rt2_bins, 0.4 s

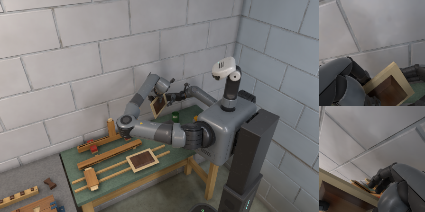R 554 -93 254, -14 97 -18, 98 11 -17, 61, tips 17 8 124, 27 86 124, 6 86 125, -16 86 121. L 539 -27 318, 0 -33 -95, -99 -10 3, 6, tips 17 -34 124, 24 -57 125, 6 -56 124, -13 -55 121. Base. Camera -375 874 1180, 58 -58 -58, -71 -71 0

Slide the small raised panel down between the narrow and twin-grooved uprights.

0 129 159 97 81 149 141 90 128 128 128 128 128 128 128 128 128 128 128 128 128 128 128 128 128 128 255 128 128 128 128 128 128 128 128 128 128 128 128 128 128 128
